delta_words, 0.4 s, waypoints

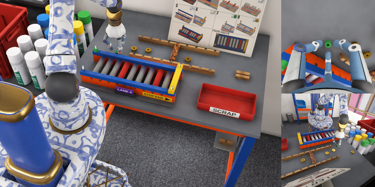R -123 1041 1212, -1 100 0, 99 0 -13, 34, tips 0 -25 146, 22 13 147, -22 13 146. Base. Camera 1077, -1 75 66, 100 1 0

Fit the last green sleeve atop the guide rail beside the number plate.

R down 17 near 1 close 9t500503500i498498500m503498500 B500500500
